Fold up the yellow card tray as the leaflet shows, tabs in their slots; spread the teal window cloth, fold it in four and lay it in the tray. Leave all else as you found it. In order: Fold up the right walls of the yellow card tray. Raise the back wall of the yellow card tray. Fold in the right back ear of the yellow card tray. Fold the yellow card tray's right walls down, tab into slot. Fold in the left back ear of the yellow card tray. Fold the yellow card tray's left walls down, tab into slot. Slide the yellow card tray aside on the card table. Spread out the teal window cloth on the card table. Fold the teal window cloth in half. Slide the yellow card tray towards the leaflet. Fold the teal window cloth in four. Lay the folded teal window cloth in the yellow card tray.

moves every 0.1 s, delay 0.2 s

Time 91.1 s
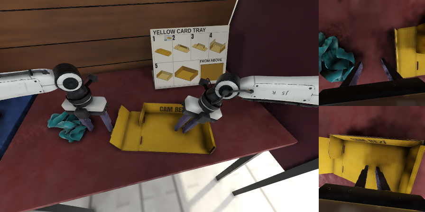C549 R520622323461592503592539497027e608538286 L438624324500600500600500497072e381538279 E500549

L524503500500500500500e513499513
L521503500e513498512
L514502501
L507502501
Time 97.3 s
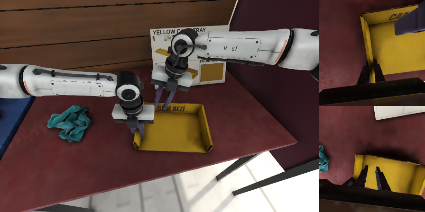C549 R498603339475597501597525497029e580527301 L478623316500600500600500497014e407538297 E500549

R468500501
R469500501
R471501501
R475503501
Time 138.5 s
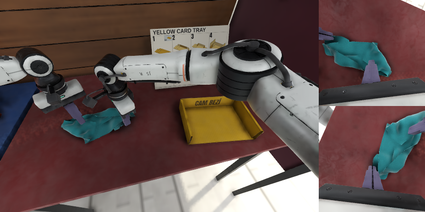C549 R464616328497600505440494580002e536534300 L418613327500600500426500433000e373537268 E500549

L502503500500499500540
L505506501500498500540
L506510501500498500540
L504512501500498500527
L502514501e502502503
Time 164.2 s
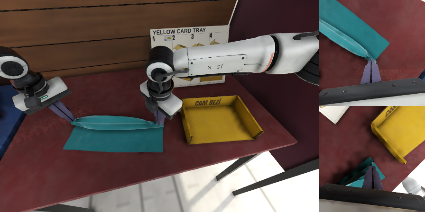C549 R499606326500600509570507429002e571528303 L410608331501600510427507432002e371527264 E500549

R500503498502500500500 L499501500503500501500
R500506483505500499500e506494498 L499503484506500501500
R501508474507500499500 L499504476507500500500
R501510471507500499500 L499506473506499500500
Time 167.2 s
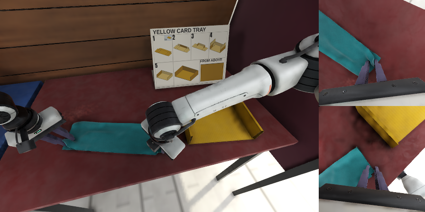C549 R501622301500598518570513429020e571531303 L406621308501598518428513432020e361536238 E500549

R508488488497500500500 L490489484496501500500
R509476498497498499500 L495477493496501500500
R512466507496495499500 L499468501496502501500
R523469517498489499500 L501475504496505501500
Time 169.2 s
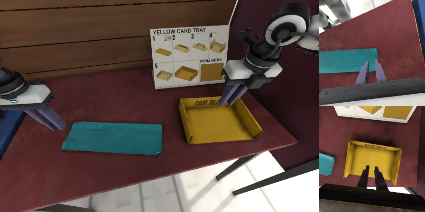C549 R559589332498599515600500510020e618522274 L409601314507600500400507503020e365528250 E500549

hold
L500500500
R501502499500500500540
R510516495502501500540
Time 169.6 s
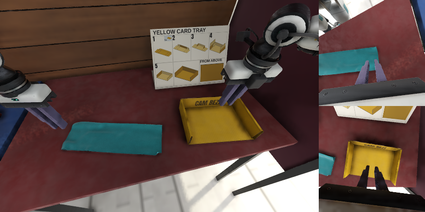C549 R559589332498599515600500510020e618522274 L409601314507600499400507504020e365528251 E500549

R520533492504501500540
R520543491503501500540e515515482
R513546494502500500540
R506546497501500500540
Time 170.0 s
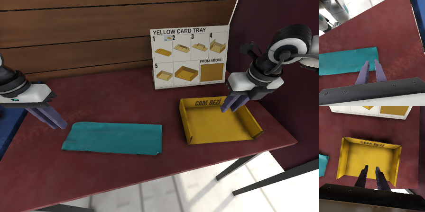C549 R565601329499598519600500508050e623527269 L409601314507600500400507504020e365528251 E500549

R502545499501500500539
R501537500
R500528499
R500515500
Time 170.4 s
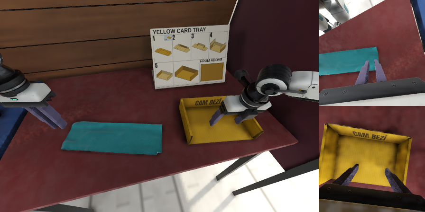C549 R567620329499598520600500509100e623533269 L409601314507600500400507504020e365528250 E500549

R499505502
R492505515499502500500
R482505531500504500500
R477505537500504500500e472500534
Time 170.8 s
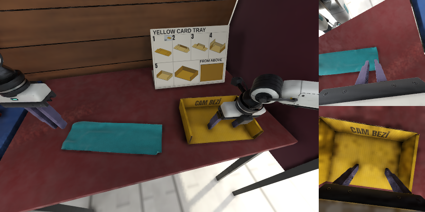C549 R565623332498598520600500508100e622535272 L409601314507600500400507504020e365528251 E500549

R476505537500504500500e469501533
R473505534500504500500e468502530
R469505528500503500500
R463505521501502500500
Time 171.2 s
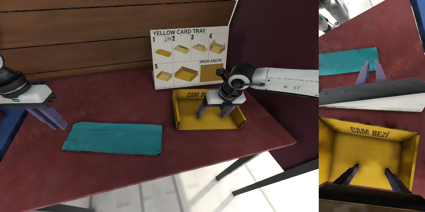C549 R555624347500598519600500502100e609535286 L409602314507600500400507504020e365529251 E500549

R458505514501502500500
R453505508
R450505503
R449505501500501500500
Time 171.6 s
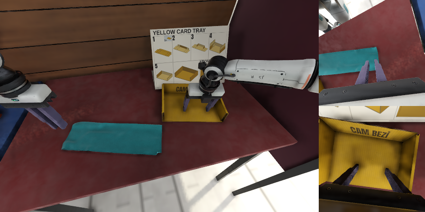C549 R537624354500598520600500499100e594537296 L409601314507600500400507504020e365528251 E500549

R449505500
R449505500
R449505500500500500500
R449505500500501500500
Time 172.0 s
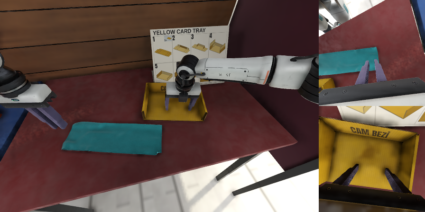C549 R516624355501598520600500498100e577538302 L409601314507600500400507504020e365528251 E500549

R449505501
R449505501
R451505500500500500500
R468505499
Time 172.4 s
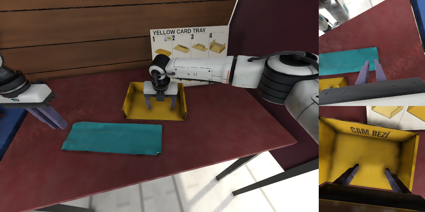C549 R494624356501598520600500496100e556541304 L409601314507600500400507504020e365528251 E500549

R487505498
hold
hold
R498483499 L498520504500500499535
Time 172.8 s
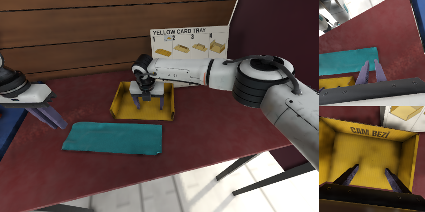C549 R486624356501598521600500496100e548542303 L409601314507600500400507504020e365528251 E500549

R498461499499500500500 L496539509
R500449501 L496545509500500500500
R502450498 L497541507
R507454496 L498532504
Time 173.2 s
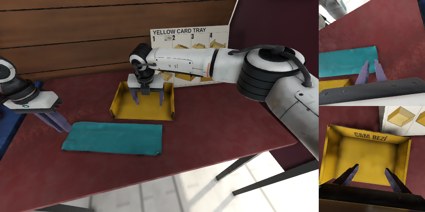C549 R486607355501598520600500496100e549534303 L408617317508600499400508504052e366531254 E500549

R515461492499500500500 L499522502
R529472483498499500500 L500511501
R543482476497499500500e550484496
R549487473496499500500 L500504500e501498501
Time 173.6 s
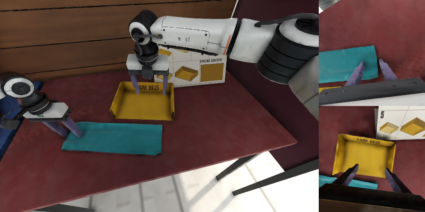C549 R493593351501598519600500497100e559525303 L407624318507600499400507504055e367534257 E500549

R550488472496499500500
R550488471496498499500
R550489471495498499500
R550489471495499499500
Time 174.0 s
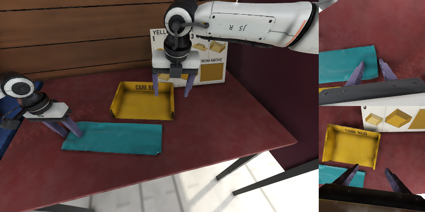C549 R515586339500599516600500499100e584520298 L407624318507600500400507504055e367532257 E500549

R547489474496499500500
R529494484
R510499495498500499500
hold
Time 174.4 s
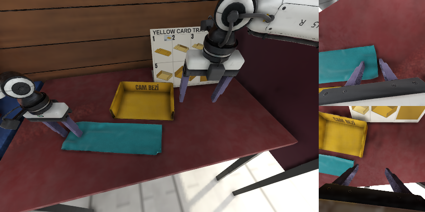C549 R533582329499599512600501501100e601519289 L407624318507600500400507504055e367532257 E500549

hold
hold
hold
hold
R499501502
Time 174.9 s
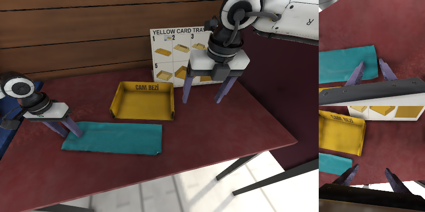C549 R534582328500599510600500501100e601519289 L407624318507600500400507504055e367532257 E500549

hold
hold
hold
L500504500500500499493
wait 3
L502503500500500498493
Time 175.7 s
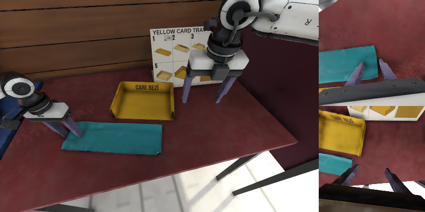C549 R533582329500599510600500500100e601519289 L407624318506600500400506504051e367532257 E500549

R500500500
L504503500500501498493
hold
L504503500500500498493
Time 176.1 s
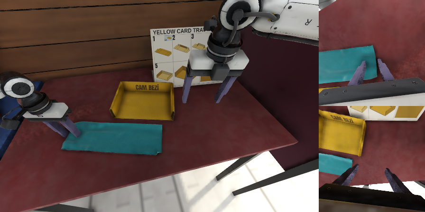C549 R534582328500599510600500500100e601519289 L407624318506600500400506504039e367532257 E500549

hold
L504503499500500498493
hold
L504503499500501498493
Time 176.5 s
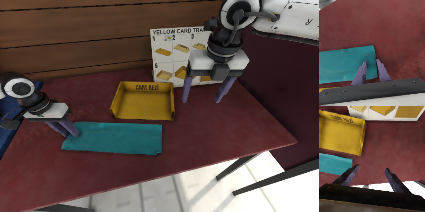C549 R534582328500599510600500500100e601519289 L407624318506600500400506504028e367532257 E500549

hold
L502503499500500498493
hold
L501503499499500499493
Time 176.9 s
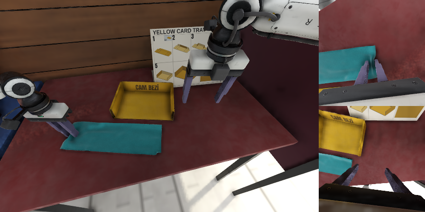C549 R534582329500599510600500500100e601519289 L407624318507600500400507505017e367532257 E500549

hold
L499503499500500500496
L499503499
L499503499500500500497
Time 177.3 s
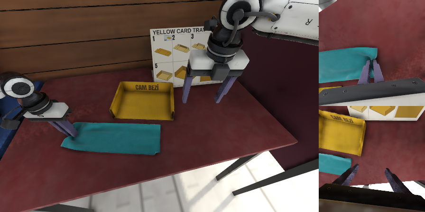C549 R533582328500599510600500500100e601519289 L408624318508600500400508505006e367532257 E500549

hold
hold
hold
L499499499
L499490499
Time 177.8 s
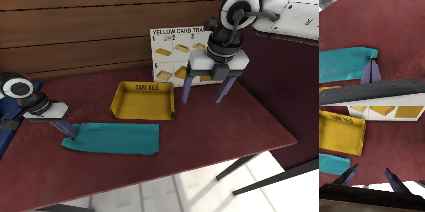C549 R533582328500599510600500500100e601519289 L408624318508600500400508505003e367532256 E500549

L499483499
L500480499
L500484500
hold
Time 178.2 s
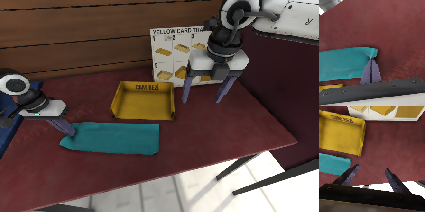C549 R534582328500599510600500500100e601519289 L407619318508600500400508505003e366531254 E500549

L500499500
hold
hold
L516484499
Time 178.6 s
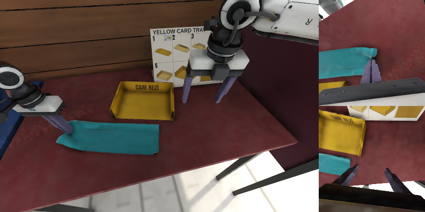C549 R534582328500599510600500500100e601519289 L408616318508600500400508505003e366531254 E500549

L533468498500499499500
L540463497
L540466497e510483517
L542471497499501500500e515480523
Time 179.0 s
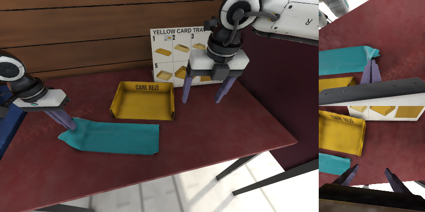C549 R533582328500599510600500500100e601519289 L419605317508600501400508504003e368528258 E500549

L544475497499501502500
L546481497500500504500
L547487497500500505500
L546496497500500505500e534483534
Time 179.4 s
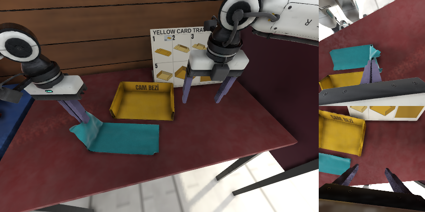C549 R534582328500599510600500500100e601519289 L438594316505600500400505504003e376519270 E500549

L543505497500500505500
L538512498500500505500
L535518498500500504500
L534522498501500504500
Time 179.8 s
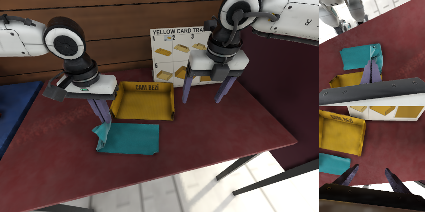C549 R534582328500599510600500500100e601519289 L457595315496600500400496504003e392514285 E500549

L534524498501500505500e540503524
L534525498501500505500e543504522
L533525498501500505500
L529525498501500505500
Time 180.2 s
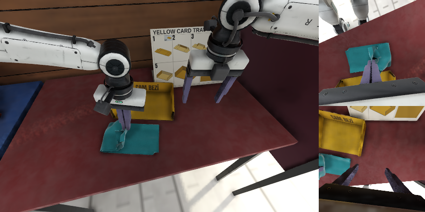C549 R534582328500599510600500500100e601519289 L472605314488599500401488504003e411516296 E500549

L525523498500500506500
L522521499500500506500
L520519499501500506500
L512512499
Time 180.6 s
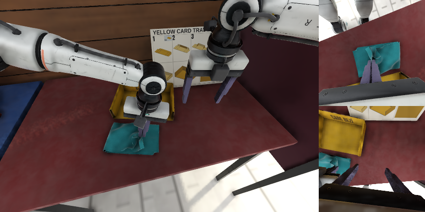C549 R534582328500599510600500500100e601519289 L484616313479598500402479504003e429522302 E500549

hold
hold
hold
hold
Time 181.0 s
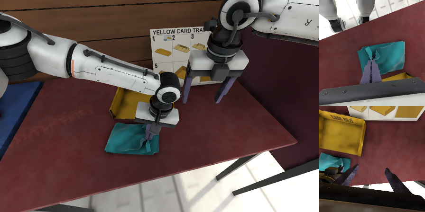C549 R534582328500599510600500500100e601519289 L487619313476597501403476504003e435524303 E500549

L505501499
L510502498
L508502498
L503501500
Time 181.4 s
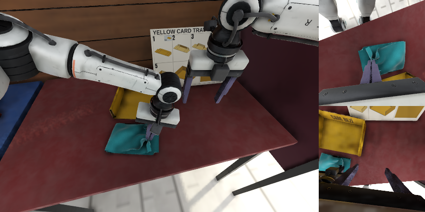C549 R534582328500599510600500500100e601519289 L489619312476597501403476504003e437525303 E500549

hold
hold
L500500500500500501517
Le503496499
Re500497499
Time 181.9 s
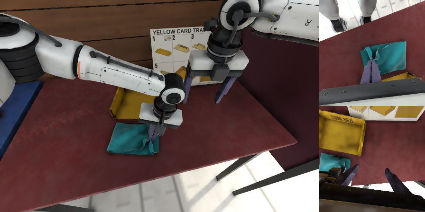C549 R534582328500599510600500500100e601519289 L490620312476597501403476504003e438525303 E500549

hold
hold
hold
L500501500500500498500
